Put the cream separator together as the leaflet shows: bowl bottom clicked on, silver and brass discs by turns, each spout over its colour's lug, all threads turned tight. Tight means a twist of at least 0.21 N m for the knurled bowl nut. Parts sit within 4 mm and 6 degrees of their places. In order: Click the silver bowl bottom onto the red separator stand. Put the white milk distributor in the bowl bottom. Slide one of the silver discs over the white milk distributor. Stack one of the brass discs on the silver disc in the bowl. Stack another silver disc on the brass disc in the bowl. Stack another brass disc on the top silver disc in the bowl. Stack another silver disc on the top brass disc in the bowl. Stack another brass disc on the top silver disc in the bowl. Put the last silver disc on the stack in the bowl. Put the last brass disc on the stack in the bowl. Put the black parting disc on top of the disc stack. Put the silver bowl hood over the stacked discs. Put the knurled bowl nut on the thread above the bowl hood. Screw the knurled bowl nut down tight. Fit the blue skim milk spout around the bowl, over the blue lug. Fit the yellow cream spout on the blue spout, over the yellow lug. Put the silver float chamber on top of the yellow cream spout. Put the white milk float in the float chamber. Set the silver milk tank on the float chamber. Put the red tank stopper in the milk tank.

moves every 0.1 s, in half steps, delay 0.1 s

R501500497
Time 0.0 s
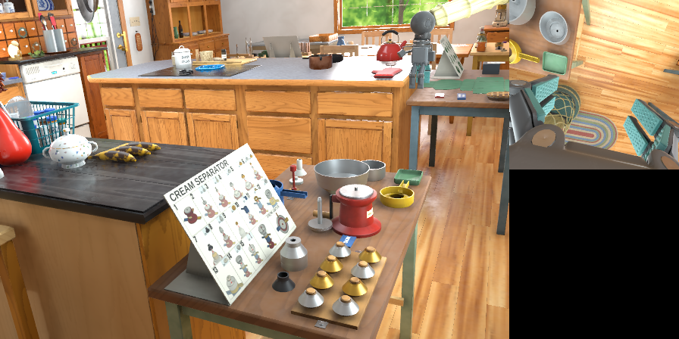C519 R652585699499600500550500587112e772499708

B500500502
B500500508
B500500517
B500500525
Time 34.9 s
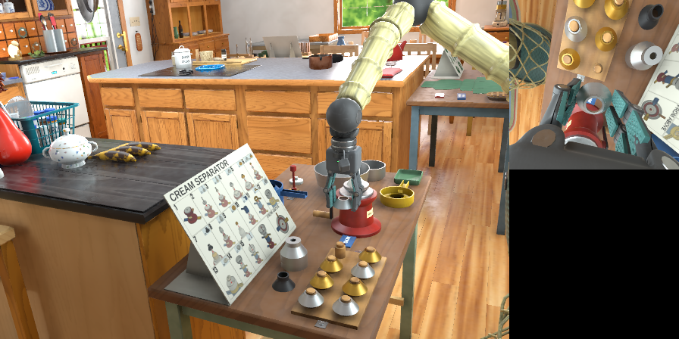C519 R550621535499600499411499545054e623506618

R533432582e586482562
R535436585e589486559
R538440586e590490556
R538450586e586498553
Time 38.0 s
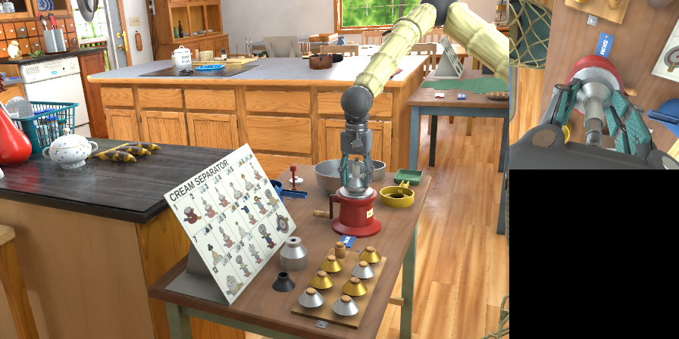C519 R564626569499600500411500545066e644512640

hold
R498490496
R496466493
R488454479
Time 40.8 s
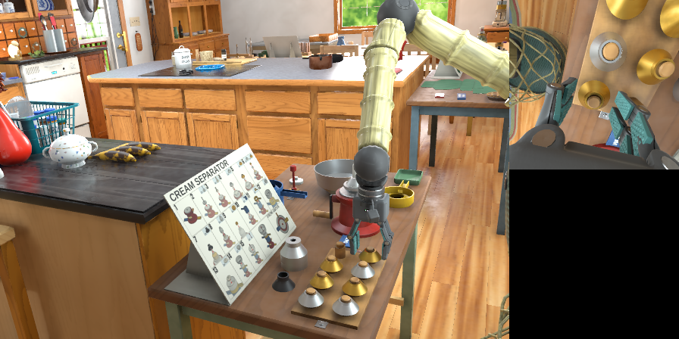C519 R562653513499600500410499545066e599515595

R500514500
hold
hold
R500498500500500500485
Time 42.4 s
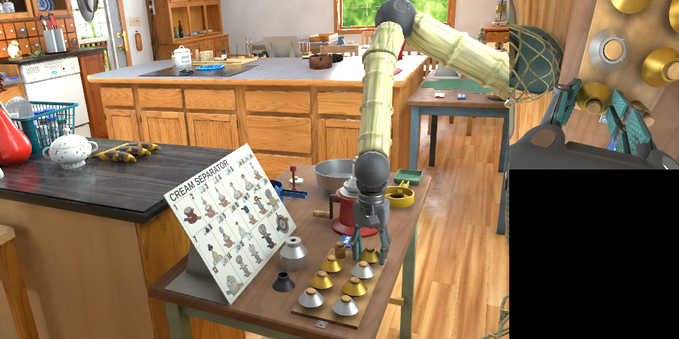C519 R562656513499600500411499545054e598516594

R501444502
R503422514e543466537
R502416530e554468556
R501418551
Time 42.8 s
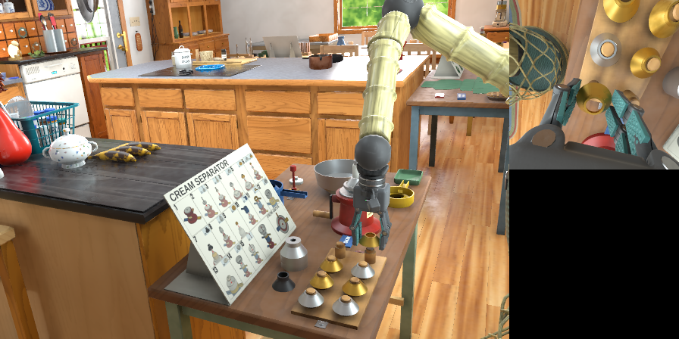C519 R562641516499600500411499545054e607509601

R502424564
R503428570
R502432572e572486569
R502434577
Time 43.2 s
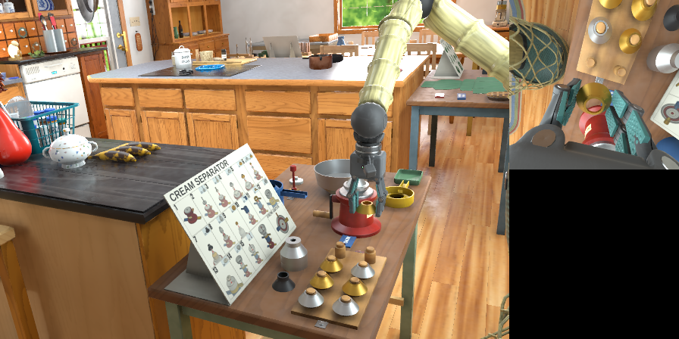C519 R563625531499600500411499545054e622504615

R501436580
R502436577
R502438577e572498556
R501440580e569504555
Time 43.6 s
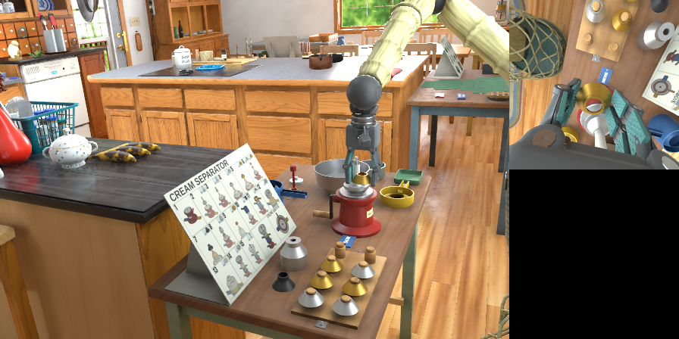C519 R564611548499600500411499545054e638502628

R501444584499500498500
R501454580
R501470571
R500498549
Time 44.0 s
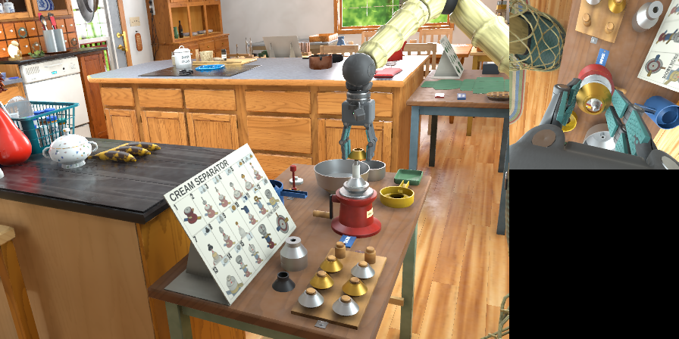C519 R564601565499600499410500545054e652503637

R500520527
R500520509
hold
R500500500
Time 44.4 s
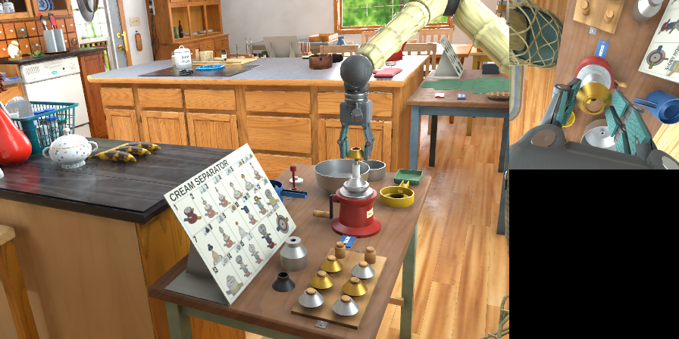C519 R564604569500600500410500545054e653505639

R500500500
R500502500
R500516500e494510505
R500532500e486516507
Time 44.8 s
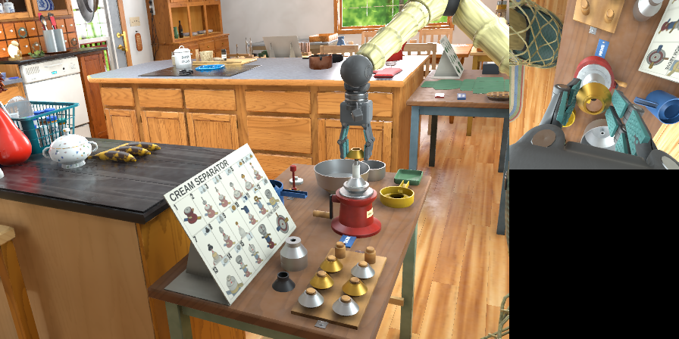C519 R564605569499600500411500545054e653505639

R500546500e482518504
R502554499e479518503
R502556499e479518502
R499556498e476518501
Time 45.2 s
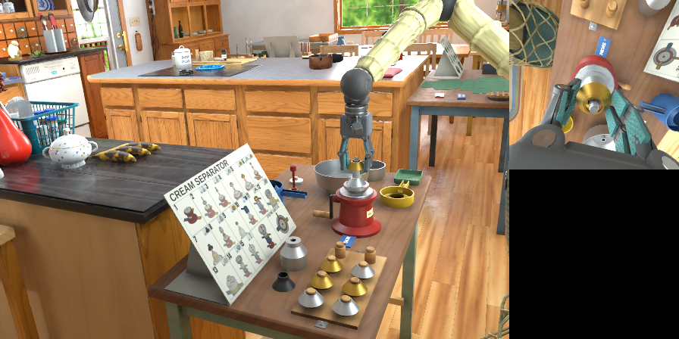C519 R564616569500600500411500545054e648509640

R499550498e479518502
R500538500e485514501
R502520499e492508502
hold
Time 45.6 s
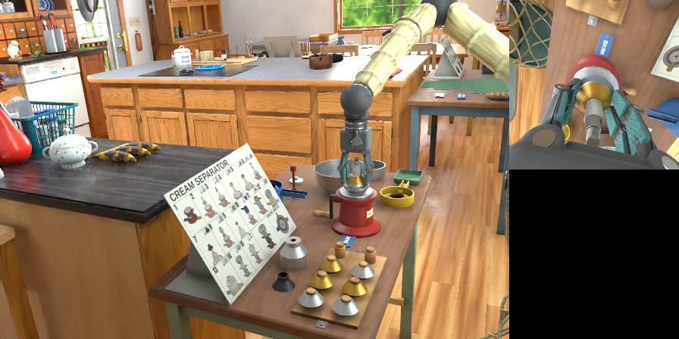C519 R564625569500600500410500545054e645512640

R500500500
hold
R500500500500500500511
hold
hold
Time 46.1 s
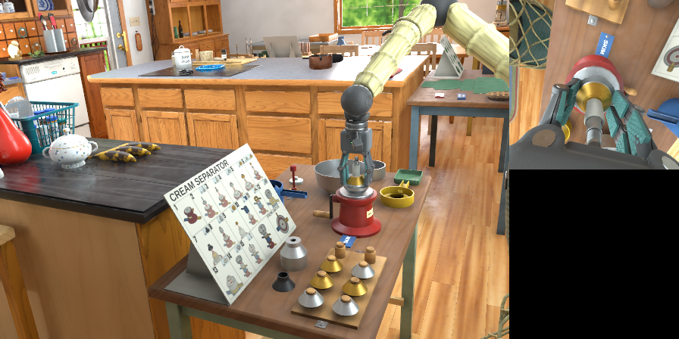C519 R564625569499600500410500545066e645512640

hold
R499494498
R496472491
R488452481
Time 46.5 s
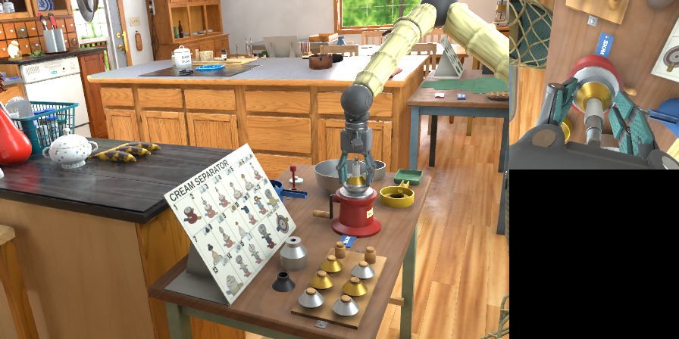C519 R564623568499600500410500545065e645511640

R472460452e471482468
R456486424e435490449
R446514408e413498436
R450526407e411504432
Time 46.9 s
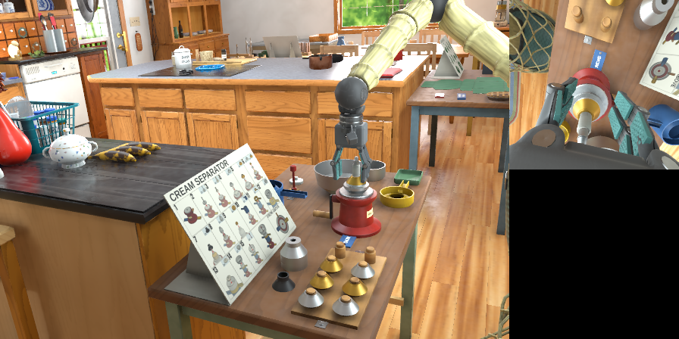C519 R555619554500600500410500545065e634508630

R459530407e415506431
R467532405e419508431
R477536400e425510430
R489536396e432508426
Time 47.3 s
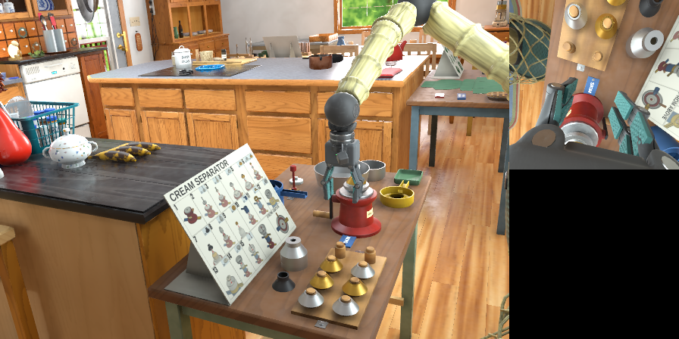C519 R548625534500600500411500545065e616510614

R502534396e441506424
R512534398e445504425
R520536401e450506425
R524540404e453508423
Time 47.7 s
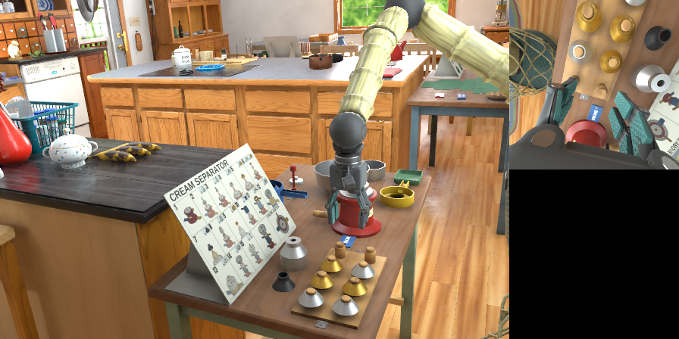C519 R550633512500600500411500545065e603511598

R523550415e456516428
R518556433501500502500e458520438
R511552459
R504542480
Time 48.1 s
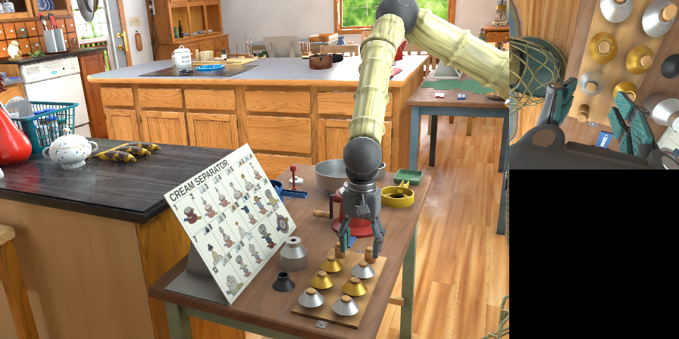C519 R554644497499600501410499545065e595514584

R502524495
hold
hold
hold
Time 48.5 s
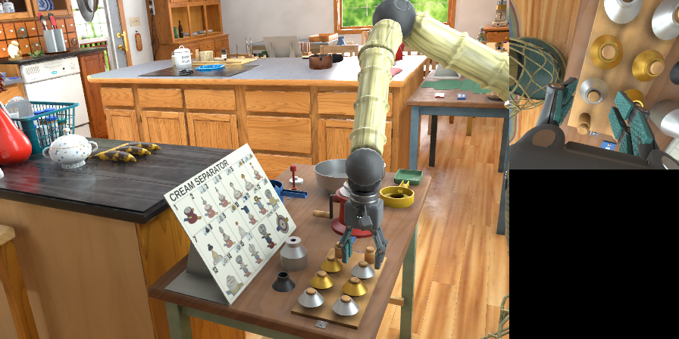C519 R554647496499600500410499545065e593515582

R500520500
R500538500
R500540500499500498500e483526497
R500528500e487522502
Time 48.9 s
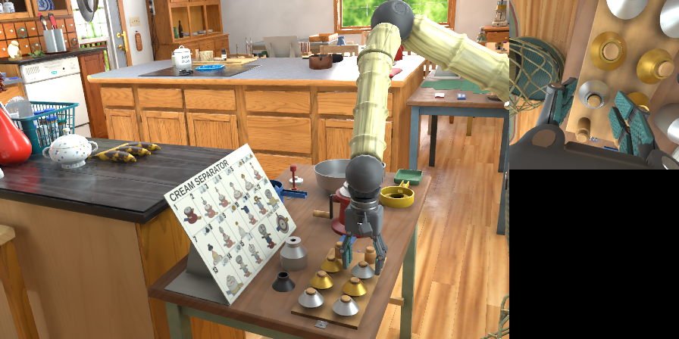C519 R554653496500600500410500544065e591519581

R500516500
hold
hold
R500500500500500500485
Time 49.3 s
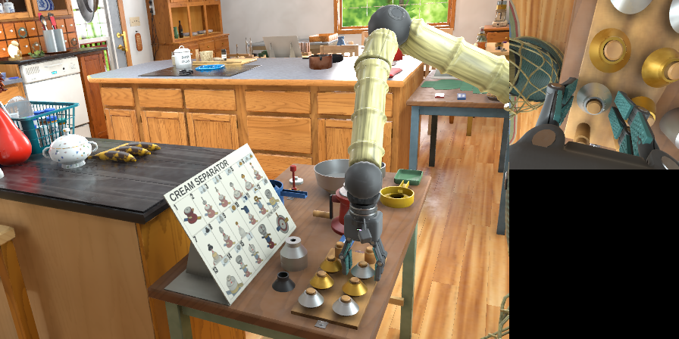C519 R554655496500600500410500545065e590520581

hold
hold
hold
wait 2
R500472500
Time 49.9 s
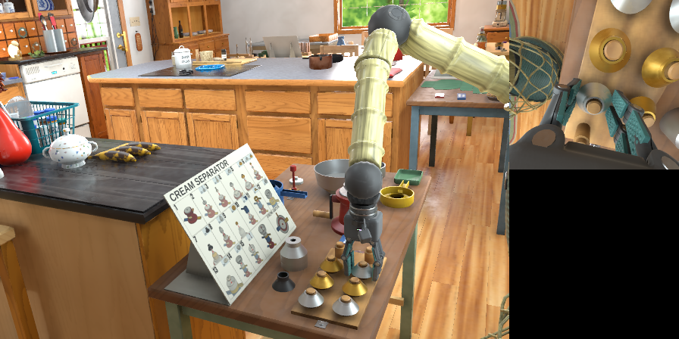C519 R554655496500600500410500545054e590520581

R500442504
R505428529e539462543
R509430556e549466567
R511434573e557468579
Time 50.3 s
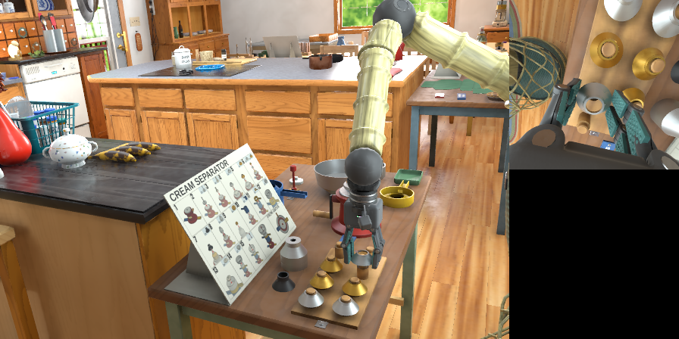C519 R554644500499600500410500545054e598513589

R510436580e562470581
R511438581e566474579
R512440583e568476576
R512442583e569478573
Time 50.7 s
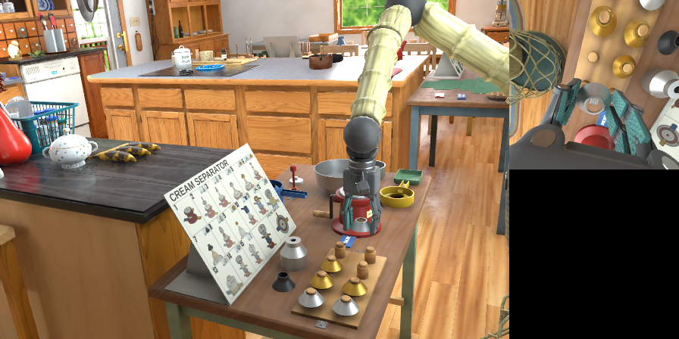C519 R557630517499600499411500545054e612507606

R512442583500500500500e573482571
R512442583e576484568
R513442585e577488565
R511440586e577492560
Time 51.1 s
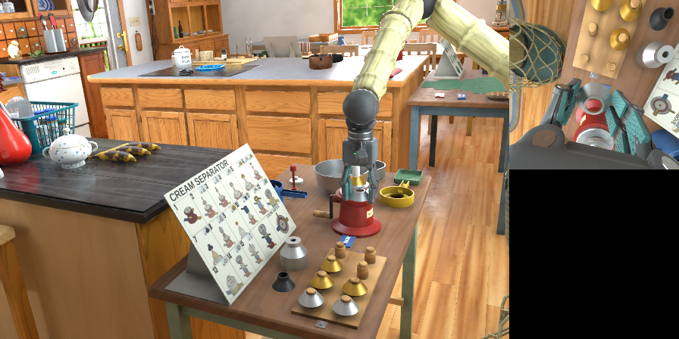C519 R559618535499600499410499545054e628504621

R510442584e575494557
R511444586e575498552
R511448586e573500549
R512460583e567506545
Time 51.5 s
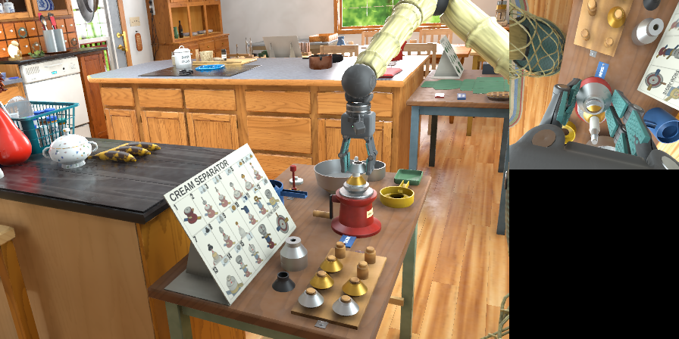C519 R562605554499600499410499545054e645503634

R511476577e555510540
R506502553
R503522528
R500520509
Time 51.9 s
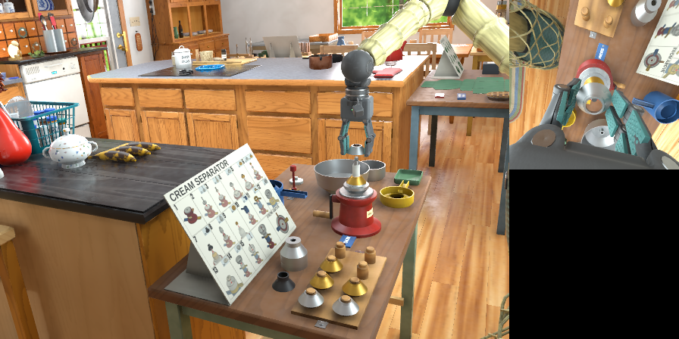C519 R564602568499600499410500545054e653506640

hold
R500500500
hold
R500504500
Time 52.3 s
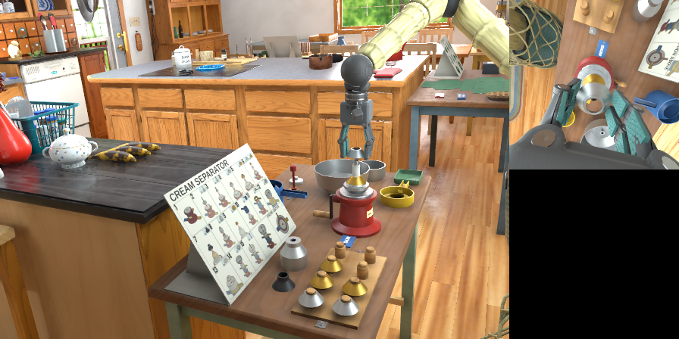C519 R564604569499600500411499545054e653506640

R500516500
R500532500
R500544500e484518503
R502550499e480524505
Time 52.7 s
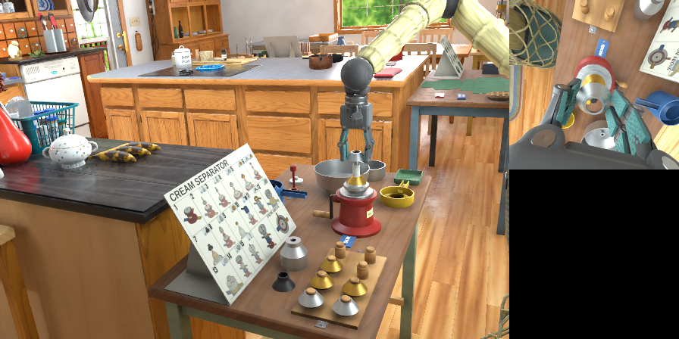C519 R564609569499600500411500545054e651508640

R502554499
R500552500
R499544498
R499536498
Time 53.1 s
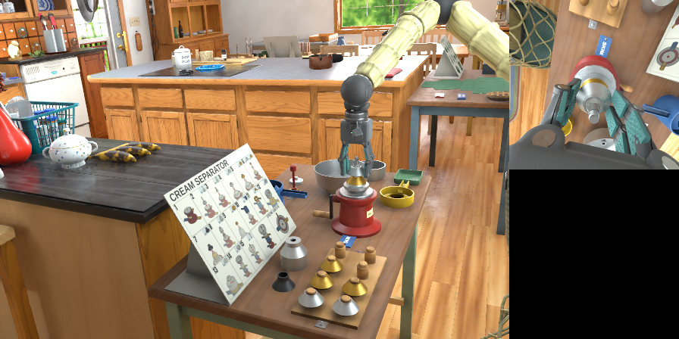C519 R564620569500600500411500545054e646512641

R500520500
R500506500
hold
hold
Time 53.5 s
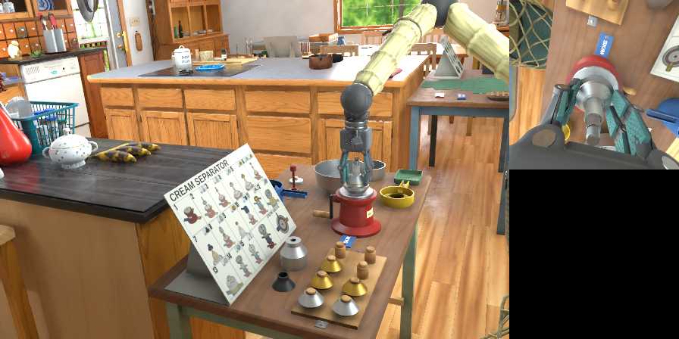C519 R564624569499600500411500545054e645512640

R500500500500500500511
hold
hold
hold
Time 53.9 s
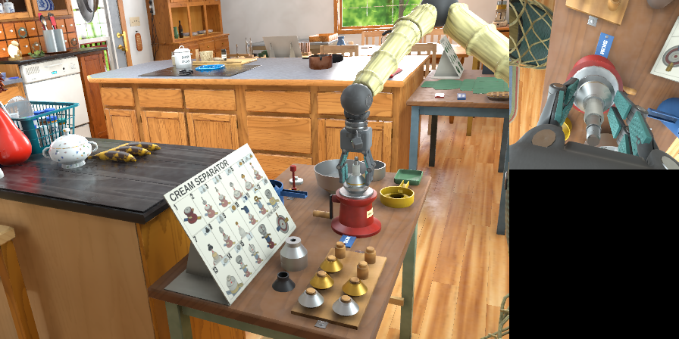C519 R564624569499600500411500545065e645512641

R500494496
R496474488e501494497
R489454474e496486488
R474468443e464482464
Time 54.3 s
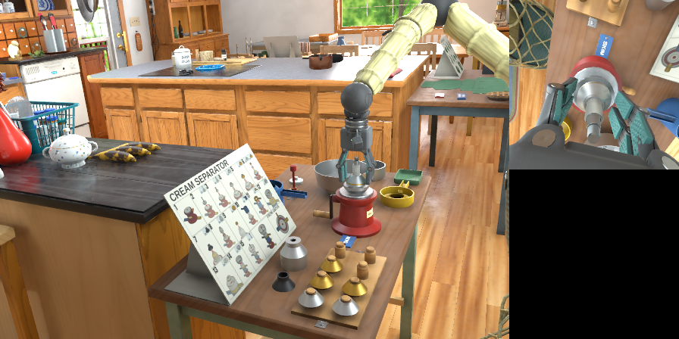C519 R564620567499600500411499545065e645511639

R460496415e429486441
R455522400e408496431
R455530400e407504430
R459536402e409510429
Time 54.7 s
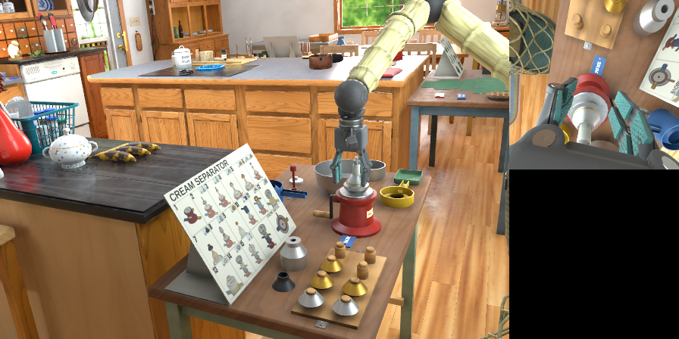C519 R555620549500600500410500545065e627509626

R457538403e413514427
R456540401e418518424
R457540403e422522423
R458544405e425526421
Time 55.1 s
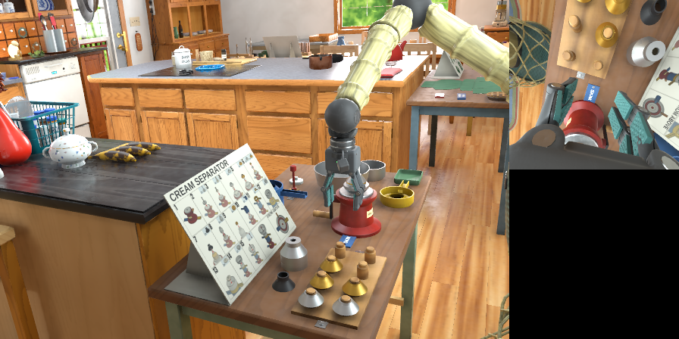C519 R546628528500600500410500545065e609513609

R459548409e428532422
R464556417e435538427
R468558431e444538436
R481556456e459534458
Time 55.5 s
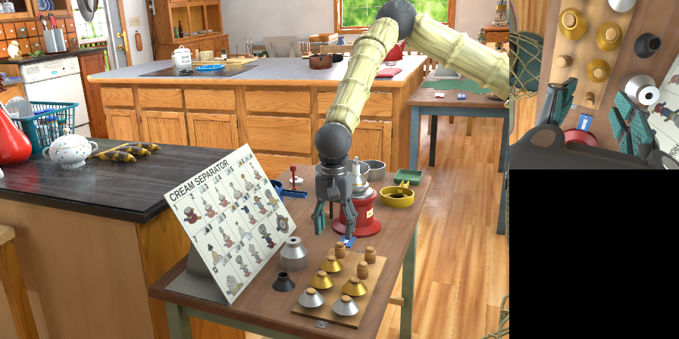C519 R538639510500600500411500545065e595520593

R490546480e475526477
R497528495e489514492
Re497506499
hold
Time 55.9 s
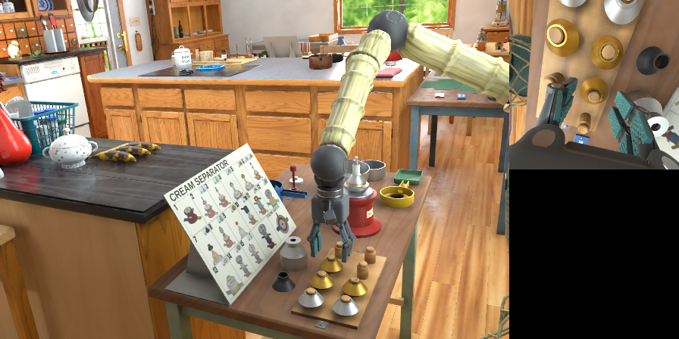C519 R536647505500600500411500545065e591524590

hold
R500518500
R500538500
R500540500
